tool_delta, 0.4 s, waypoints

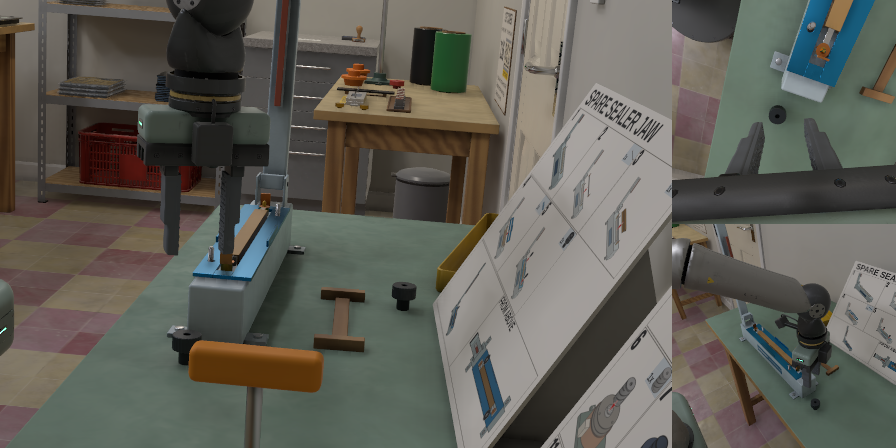R -108 247 931, 0 100 0, 94 0 34, 40. Base. Camera 360, 2 23 97, 100 -7 0

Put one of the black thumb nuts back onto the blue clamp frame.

R482490544500500495500 B500500500
